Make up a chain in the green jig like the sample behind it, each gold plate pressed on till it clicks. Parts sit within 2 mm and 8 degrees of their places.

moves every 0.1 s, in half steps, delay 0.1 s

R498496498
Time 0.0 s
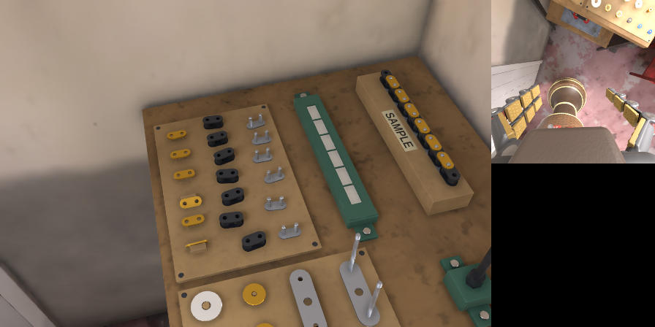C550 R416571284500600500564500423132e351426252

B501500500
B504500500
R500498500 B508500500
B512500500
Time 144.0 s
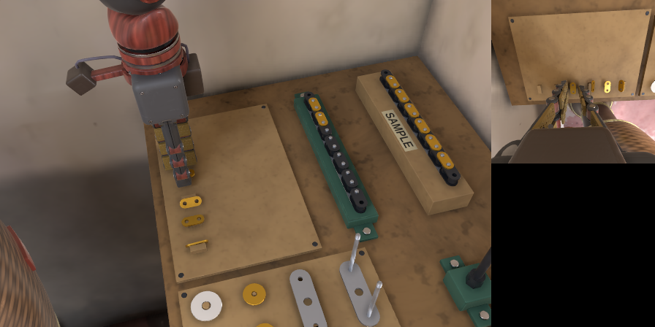C550 R470620354501600500523500403023e446452335

R498500498500500500486
R500498498
hold
hold
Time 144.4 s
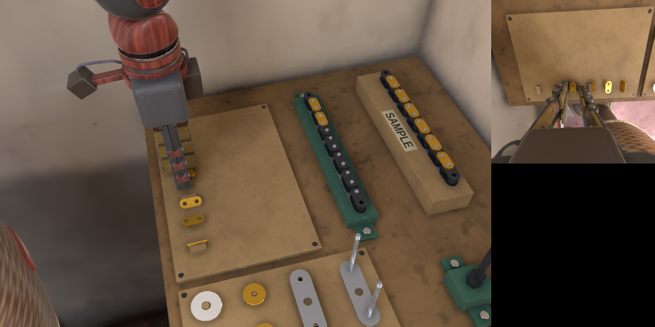C550 R470621354501600500523500403023e446452335

hold
hold
hold
hold
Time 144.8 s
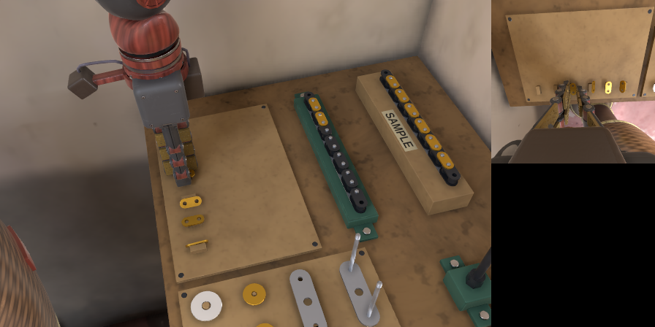C550 R470621354501600500523500403013e446452335

R498498498500500500496
hold
Re515498507
hold
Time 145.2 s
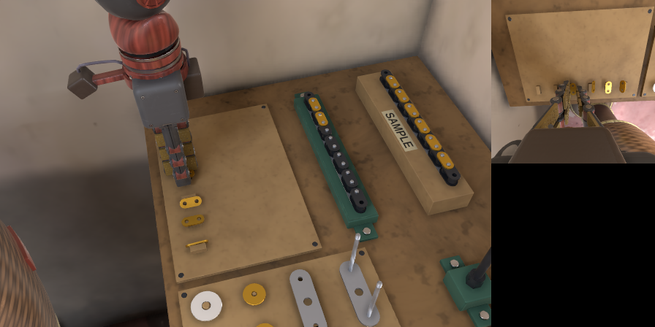C550 R470621354501600500523500403013e446452335

hold
hold
hold
R500484498
R504470499502496500500
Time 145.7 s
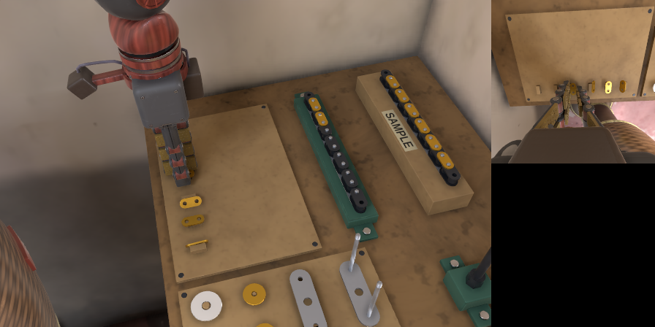C550 R470620353501600500523500403013e446451335

R526466504502478500500
R547472508500458500500
R566476514498442500500
R576478516500434500500
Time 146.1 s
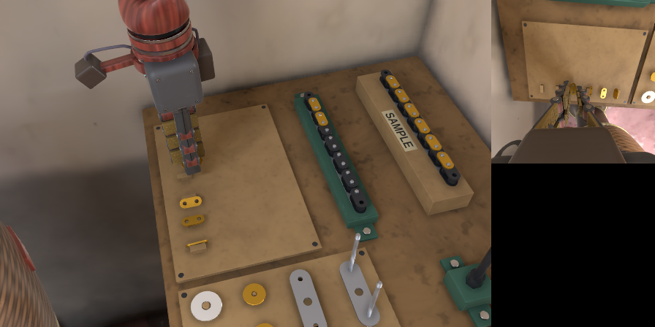C550 R477615355500600501544500410013e447448332

R586480519500424500500
R594482518500416498500
R596488519500414498500
R596492519500414498500
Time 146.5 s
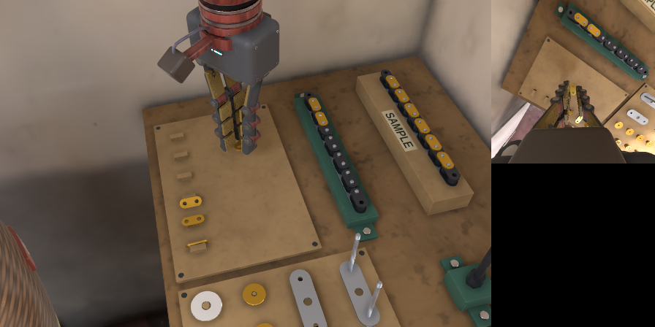C550 R496611360500600500586500449013e454451332

R588500519500420498500
R580504517500428498500
R568508515500436498500
R555510512500446498500
